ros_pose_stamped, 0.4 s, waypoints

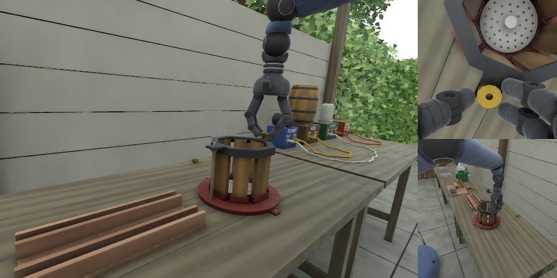R 428 -763 189, 0 0 -100, 98 -21 0, 27, tips 0 -25 176, 15 25 178, -15 23 178. Base. Camera 409 -43 297, 27 -94 -20, -96 -29 6
pose: {position: {x: 0.4284, y: -0.7633, z: 0.1886}, orientation: {x: 0.777, y: 0.629, z: 0.000, w: 0.001}}
gripper: {position: 0.0271}
thumb: {thumb_x: 0.0000, thumb_y: -0.0253, thumb_z: 0.1757}
index: {index_x: 0.0152, index_y: 0.0251, index_z: 0.1780}
middle: {middle_x: -0.0152, middle_y: 0.0234, middle_z: 0.1776}
base: {forward: 0.0000, left: 0.0000, turn_left: 0.000}

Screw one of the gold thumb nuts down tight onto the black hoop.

pose: {position: {x: 0.4300, y: -0.7646, z: 0.1890}, orientation: {x: 0.480, y: 0.877, z: 0.000, w: -0.001}}
gripper: {position: 0.0305}
thumb: {thumb_x: 0.0000, thumb_y: -0.0267, thumb_z: 0.1764}
index: {index_x: 0.0152, index_y: 0.0260, index_z: 0.1784}
middle: {middle_x: -0.0152, middle_y: 0.0253, middle_z: 0.1784}
base: {forward: 0.0001, left: 0.0000, turn_left: 0.000}
